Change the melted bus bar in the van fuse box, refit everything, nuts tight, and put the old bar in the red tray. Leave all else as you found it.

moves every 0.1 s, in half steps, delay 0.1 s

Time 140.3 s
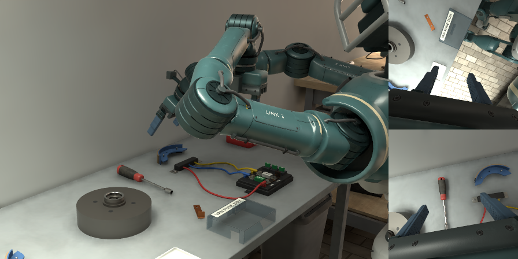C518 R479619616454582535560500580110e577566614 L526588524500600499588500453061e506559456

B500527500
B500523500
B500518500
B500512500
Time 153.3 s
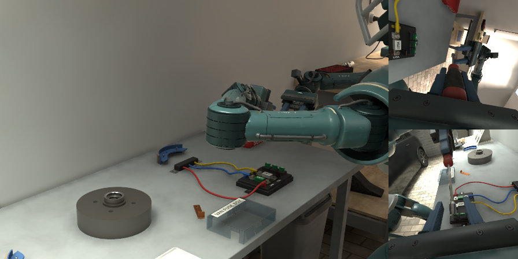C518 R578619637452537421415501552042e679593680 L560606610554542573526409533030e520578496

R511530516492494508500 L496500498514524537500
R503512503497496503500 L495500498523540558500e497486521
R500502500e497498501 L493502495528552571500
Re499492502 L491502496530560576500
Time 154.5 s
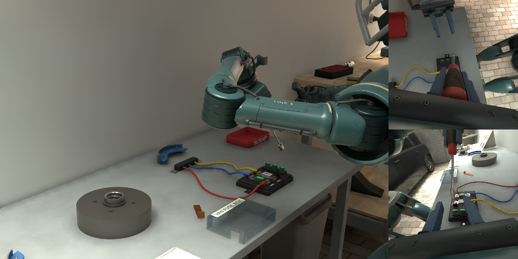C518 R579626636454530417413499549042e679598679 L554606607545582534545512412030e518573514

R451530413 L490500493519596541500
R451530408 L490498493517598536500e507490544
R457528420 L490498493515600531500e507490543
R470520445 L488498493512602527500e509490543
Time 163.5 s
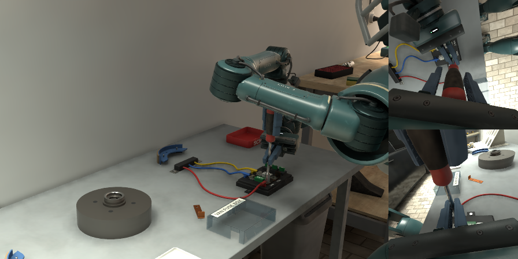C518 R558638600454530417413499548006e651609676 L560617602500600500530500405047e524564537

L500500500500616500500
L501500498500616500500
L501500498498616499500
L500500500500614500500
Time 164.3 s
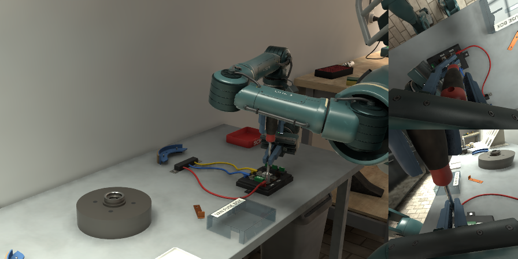C518 R558638600454530417413499548006e651609676 L560617602500600499401500489047e523570538

L500498500500568500460
L500500500500524500460
hold
hold
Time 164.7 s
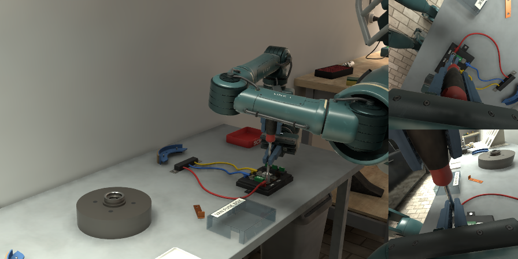C518 R558638600454530417413499548006e651609676 L559617602500600499405500531034e522573538

hold
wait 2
L500498500500476500500
L500498500500450500500
L500498500500422500500e500488496
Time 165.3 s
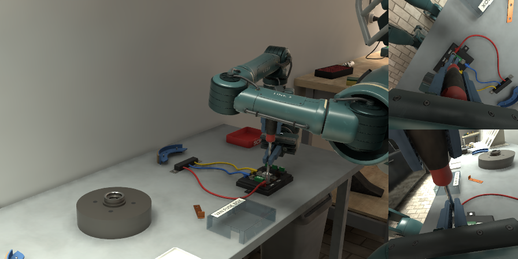C518 R558638600454530417412499548006e651609676 L559617602500600499402500518034e523572538

L500498500502398501500
L500498500502390501500
L500498500502390501500
L500498500502388501500e502478495
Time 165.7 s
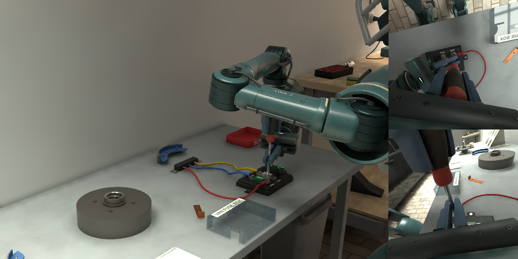C518 R558638600454530417412499548007e651609676 L560617602500600499416499446034e523570538

L500498500502388501500
L500498500500388500500
L500498500500386500500
L501498498500388500500
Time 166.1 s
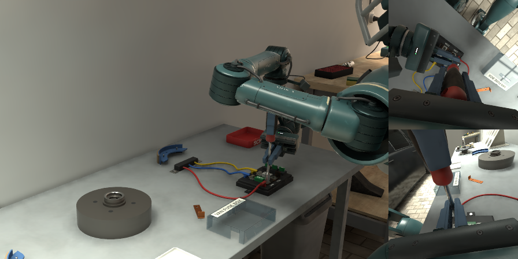C518 R558638600454530417412499548007e651609676 L559617602500600500485500401034e523566537

L501498498499390502500
L501498498499390502500e505476498
L501498498499388502500
L501498498500388500500
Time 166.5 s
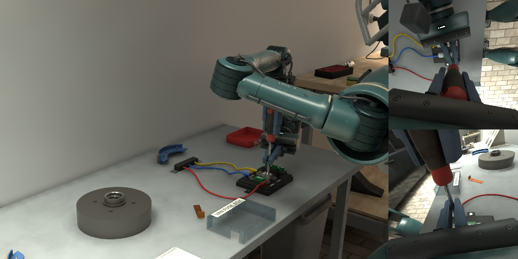C518 R558638600454530416412499548007e651609676 L560617602499600500565500424034e524563537

L500498500500388500500
L500498500498390499500e508476501
L500498500497388501500
L503500499499388502500
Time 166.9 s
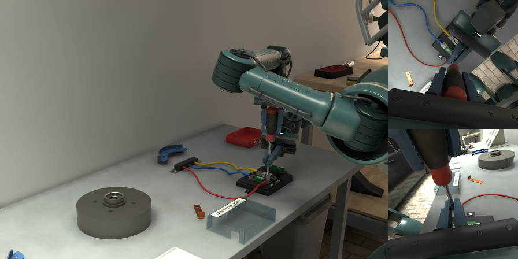C518 R558638600454530417412499548007e651609676 L559617602500600500600500498034e525558536

R500500500 L501500498500388500500
L501498498498388499500
L500498500498388499500e513472501
L502498501498386499500
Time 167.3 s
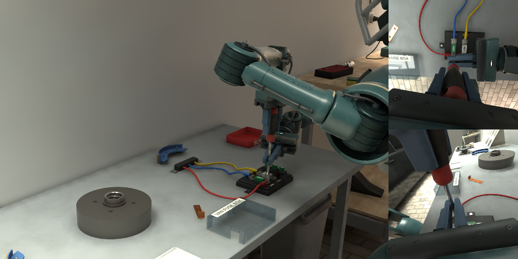C518 R558638600454530416412499548007e651609676 L559617602500600500568501574034e526554536

L501498498500388500500
L501500498500390500500
L500500500500386500500
L500500500498388499500
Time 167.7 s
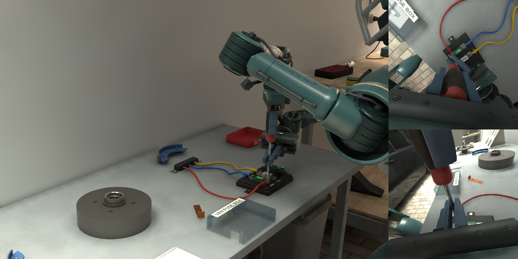C518 R558638600454530417412499548007e651609676 L559617602500600500489500599034e529548535

L500500500500398500513e518470499
L500498500500434500500
L500498500500476500500
hold
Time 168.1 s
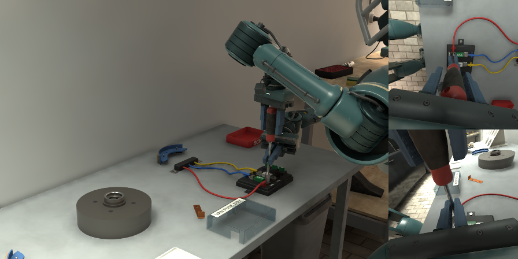C518 R558638600454530417413499548007e651609676 L560616602500600500434500575047e532543535

L500500500500508500500
L500500500500550500500
L500500500500594500500
L500500500498612499500
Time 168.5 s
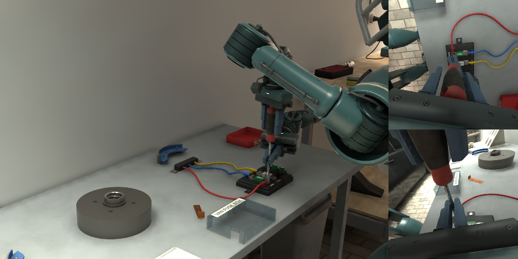C518 R558638600454530417413499548007e651609676 L560616602500600500456500590047e532544535

L500500500498614499500
L500502500500616500500
L500500500500618500500e489522500
L500500500500616500500
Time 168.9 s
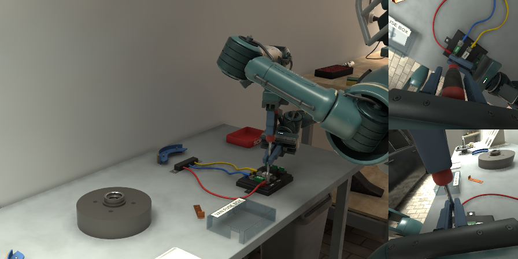C518 R558638600454530417413499548007e651609676 L560617602500600499541501591047e528551536

L500500500500616500500
L500500500500616500500
L500500500498618499500
L500502500498618499500e493518501
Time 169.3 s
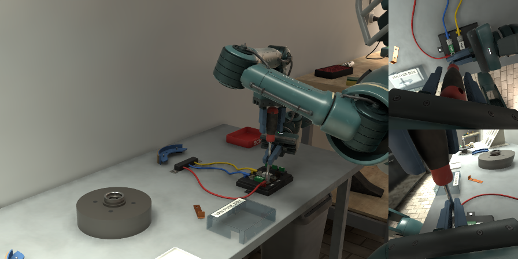C518 R558638600454530417413499548007e651609676 L560616602499600499597501526047e526556536

L500500500501616498500
L501500498500616500500
L500500500500616500500
L500500500498616499500
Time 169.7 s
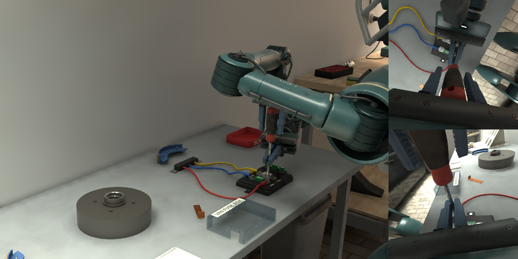C518 R558638600454530417413499548007e651609676 L559617602499600499581500442047e524561536

L500500500498618499500e497516503
L502500501500618500500
L502502501500616500500
L500502500500616500500
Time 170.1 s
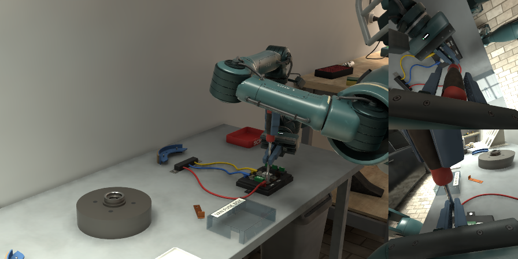C518 R558638600454530417413499548007e651609676 L560617602499600499506499400047e524565537

L500500500498616499500e497512501
L500500500498616499500
L500500500500616500500
L500500500500616500500
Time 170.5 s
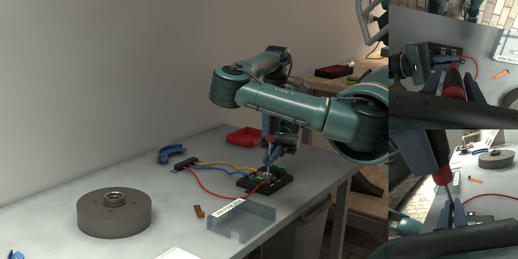C518 R558638600454530417413499548007e651609676 L560617602500600499427499432047e523568538

L500500500500616500500
L500502500498614499500e499508502
L500500500498610499460
L500500500500568500460
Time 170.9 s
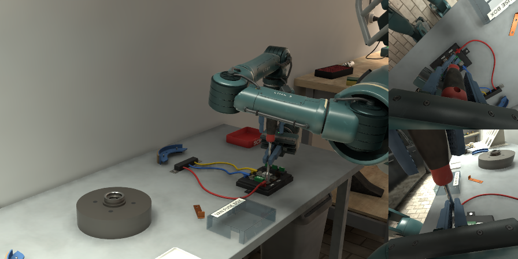C518 R558638600454530417413499548007e651609676 L559617602500600499401500512047e523572538

L500500500500524500460
L500500500500502500464
hold
hold
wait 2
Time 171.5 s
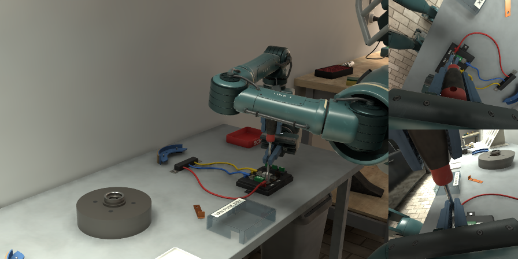C518 R558638600454530417412499548007e651609676 L560617602500600499405500532034e523572538

L500498500500476500500
L500498500500450500500
L500498500500422500500
L500498500500400500500
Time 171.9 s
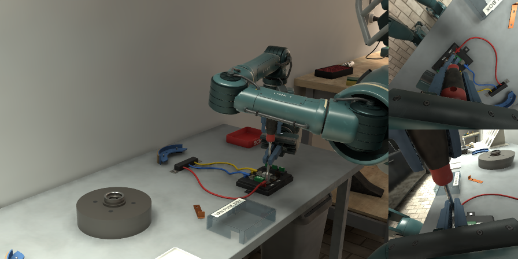C518 R558638600454530417412499548007e651609676 L559617602500600499400500507034e523572538

L500498500502390501500e501482494
L500498500502386501500
L500498500500388500500
L500498500500388500500
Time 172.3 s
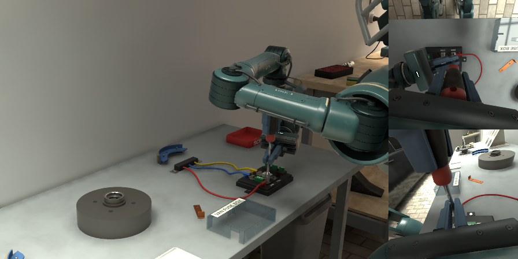C518 R558637600454530417412499548007e651609676 L559617602500600500428500431034e523569538

L501498498502388501500
L501498498502388501500e502480495
L501498498500388500500
L500498500500388500500
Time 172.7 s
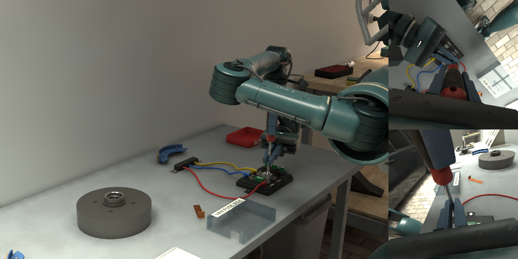C518 R558637600454530417412499548007e651609676 L559617602500600500505500400034e523566537

L501498498500388500500
L501498498500386500500e507476499
L501498498499388502500
L503498499499386502500
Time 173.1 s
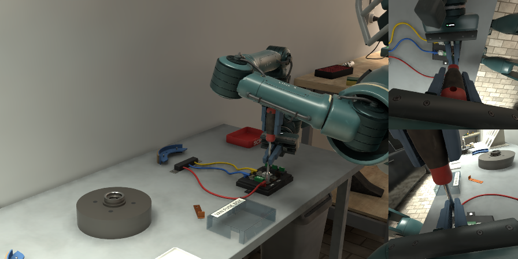C518 R558638600454530416412499548007e651609676 L559617602499600500578501438034e524562536

L500498500498388499500
L500498500498388499500
L503498499500386500500e509472500
L503498499500386500500
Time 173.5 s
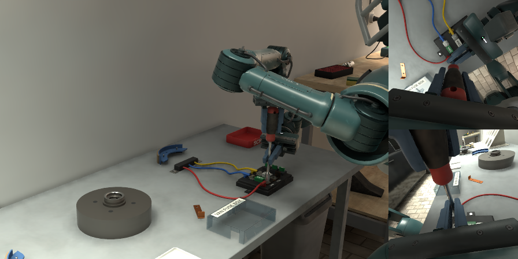C518 R558638600454530417412499548007e651609676 L559617602499600500598501518034e525558536

L503498499500388500500
L502498501498388499500
L500500500498388499500
L500500500500386500500e513472499
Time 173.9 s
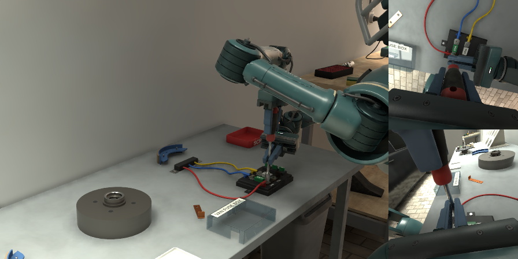C518 R558638600454530417412499548007e651609676 L560616602499600499551501586034e527553536

L500498500500388500500
L500498500500388500500
L500498500500388500500
L500498500500394500513
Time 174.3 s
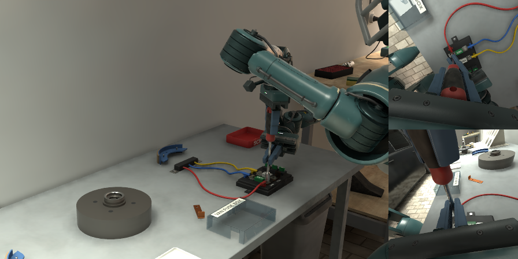C518 R558638600454530417412499548007e651609676 L560616602500600499469501595034e530547535

L500498500500434500500
L500498500500478500500
hold
L500502500500508500500
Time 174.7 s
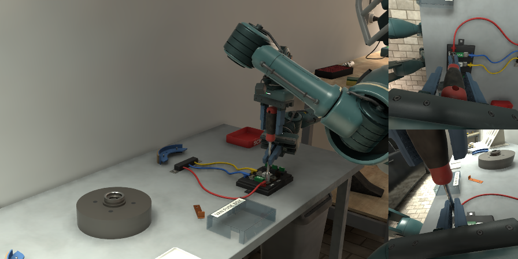C518 R558638600454530417412499548007e651609676 L560616602500600499434500575047e532543535

L500502500500550500500
L500500500500594500500e489518500
L500500500500612500500
L500500500500614500500
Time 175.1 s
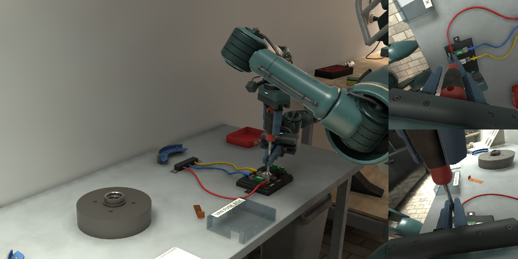C518 R558638600454530417413499548007e651609676 L560616603500600500476500597047e530546535

L501500498498616499500
L500500500498616499500
L500500500500616500500
L500500500500616500500e492518499
